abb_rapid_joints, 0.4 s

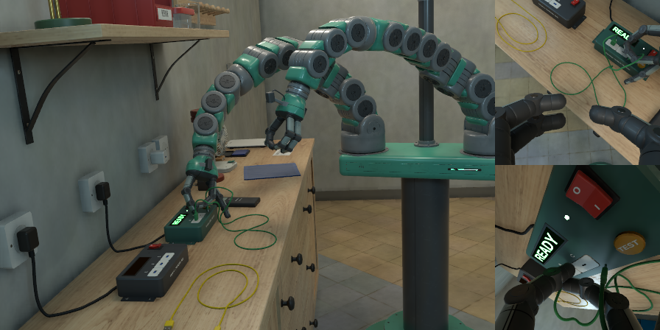R joints 45 17 -14 17 64 13 150, 810 -484 860, 60 15 -79, -70 58 -42, 36, tips 0 -11 146, 12 96 134, -12 -12 136. L joints -52 19 12 7 -11 22 83, 760 -272 1012, 41 -29 -87, -61 -79 -3, 23, tips 0 21 129, 12 -20 131, -12 -20 131. Camera 1986 240 1279, -88 -42 -22, -42 91 -8
T_ROB_R: MoveAbsJ [45.4,17.5,-13.9,16.6,63.9,13.4,149.6], vmax, fine, tool0;
T_ROB_R: g_MoveTo 36.5;
T_ROB_R: Set_thumb [0.0,-11.4,145.9];
T_ROB_R: Set_index [11.5,96.0,133.9];
T_ROB_R: Set_middle [-11.5,-11.7,136.2];
T_ROB_L: MoveAbsJ [-52.3,18.8,11.8,6.6,-10.8,21.7,82.7], vmax, fine, tool0;
T_ROB_L: g_MoveTo 23.4;
T_ROB_L: Set_thumb [0.0,20.9,129.3];
T_ROB_L: Set_index [11.5,-19.6,130.8];
T_ROB_L: Set_middle [-11.5,-19.6,131.0];

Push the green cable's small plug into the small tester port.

T_ROB_R: g_MoveTo 22.1;
T_ROB_R: Set_thumb [0.0,-4.6,142.8];
T_ROB_R: Set_index [11.5,96.0,133.8];
T_ROB_R: Set_middle [-11.5,-14.9,134.7];
T_ROB_L: MoveAbsJ [-50.3,19.7,12.0,7.2,2.6,19.6,50.3], vmax, fine, tool0;
T_ROB_L: g_MoveTo 23.6;
T_ROB_L: Set_thumb [0.0,21.1,129.4];
T_ROB_L: Set_index [11.5,-19.7,130.7];
T_ROB_L: Set_middle [-11.5,-19.7,130.9];
